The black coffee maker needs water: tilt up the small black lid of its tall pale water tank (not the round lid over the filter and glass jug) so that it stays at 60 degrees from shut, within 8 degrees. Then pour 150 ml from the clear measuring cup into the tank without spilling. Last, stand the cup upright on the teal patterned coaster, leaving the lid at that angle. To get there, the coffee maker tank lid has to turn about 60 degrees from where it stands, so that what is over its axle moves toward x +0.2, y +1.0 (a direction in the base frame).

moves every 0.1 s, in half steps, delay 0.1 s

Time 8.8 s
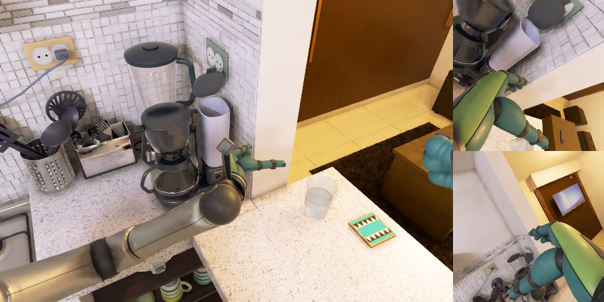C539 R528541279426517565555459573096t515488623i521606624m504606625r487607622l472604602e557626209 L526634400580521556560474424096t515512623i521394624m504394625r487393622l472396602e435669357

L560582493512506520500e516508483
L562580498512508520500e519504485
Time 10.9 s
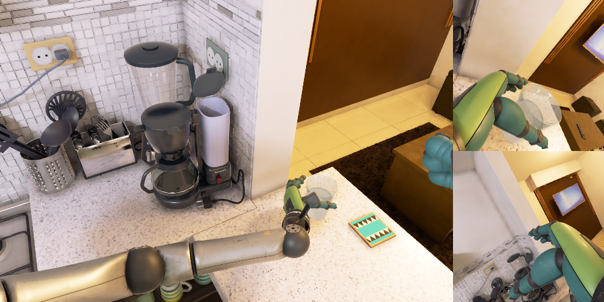C539 R529541279426517565555459573096t515488623i521606624m504606625r487607622l472604602e557626209 L566673412579532553555501417096t515512623i521394624m504394625r487393622l472396602e460659345

hold
hold
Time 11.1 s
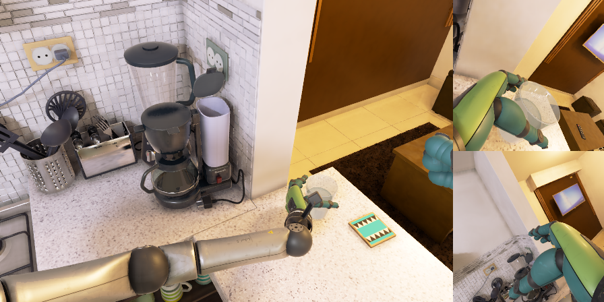C539 R529541279426517565555459573096t515488623i521606624m504606625r487607622l472604602e557626209 L567674412579532553555500417096t515512623i521394624m504394625r487393622l472396602e462658345

Lt500498501i500502501m500503500r500503500l500502501
Lt500496501i500504501m500505500r500505500l500503502
Lt500495501i500504501m500505500r500505500
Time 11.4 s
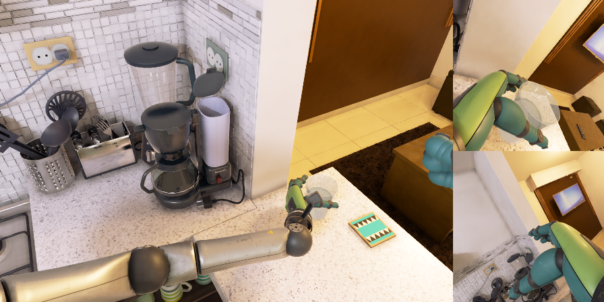C539 R529541279426517565555459573096t515488623i521606624m504606625r487607622l472604602e557626209 L567674412579532553555500417096t515512623i521394624m504394625r487393622l472396602e462658345

Lt500495501i500506500m500505500r500505500
Lt500499500i500506500m500505500r500505500l500503502
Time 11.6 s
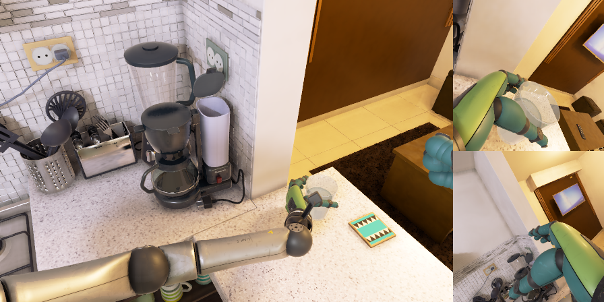C539 R529541279426517565555459573096t515488623i521606624m504606625r487607622l472604602e557626209 L567674412579532552555500417096t515510624i521398625m504398625r488398622l472398604e462658345

Lm500505500r500505500l500504502
Lt500501500i500505500m500505500r500505500
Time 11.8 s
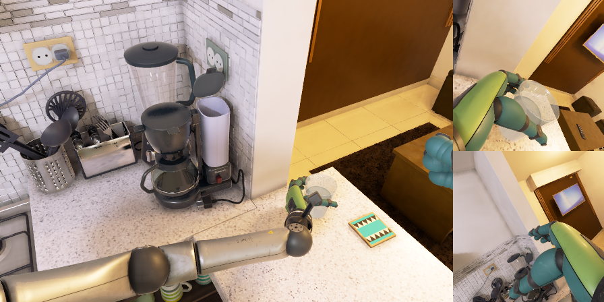C539 R529541279426517565555459573096t515488623i521606624m504606625r487607622l472604602e557626209 L567674412579532552555500417091t515508624i521403625m504401625r488401622l472399604e462658345

Li500505500m500505500r500505500
Li500505500m500505500r500505500l500502501
